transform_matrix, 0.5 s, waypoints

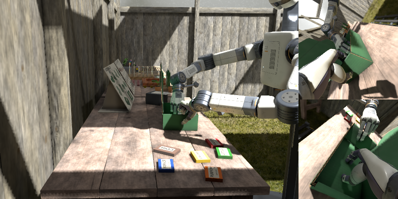R 561 -64 17, 1 0 -100, 10 100 0, 42, tips 16 19 124, 24 76 125, 6 76 125, -10 40 65, -21 39 58. L 572 104 48, 39 -36 -85, 9 93 -35, 20, tips 13 -33 122, 24 -68 126, 7 -68 126, -10 -42 57, -22 -42 52. Base. Camera 789 1378 428, -4 -98 -21, -100 4 0
right matrix: -0.995 0.100 0.007 0.561 0.100 0.995 0.000 -0.064 -0.007 0.000 -1.000 0.017; gripper: 0.042; thumb: 0.016 0.019 0.124; index: 0.024 0.076 0.125; middle: 0.006 0.076 0.125; ring: -0.010 0.040 0.065; little: -0.021 0.039 0.058
left matrix: -0.915 0.094 0.393 0.572 -0.057 0.932 -0.357 0.104 -0.400 -0.349 -0.848 0.048; gripper: 0.020; thumb: 0.013 -0.033 0.122; index: 0.024 -0.068 0.126; middle: 0.007 -0.068 0.126; ring: -0.010 -0.042 0.057; little: -0.022 -0.042 0.052
base: 0.000 0.000 0.000

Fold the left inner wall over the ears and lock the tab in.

right matrix: -0.995 0.099 0.000 0.560 0.099 0.995 -0.002 -0.067 -0.001 -0.002 -1.000 0.003; gripper: 0.045; thumb: 0.015 0.018 0.124; index: 0.024 0.076 0.126; middle: 0.006 0.077 0.125; little: -0.021 0.040 0.059
left matrix: -0.902 0.098 0.420 0.574 0.076 0.995 -0.067 0.100 -0.425 -0.029 -0.905 0.045; index: 0.024 -0.068 0.125; middle: 0.007 -0.069 0.126; ring: -0.010 -0.043 0.057
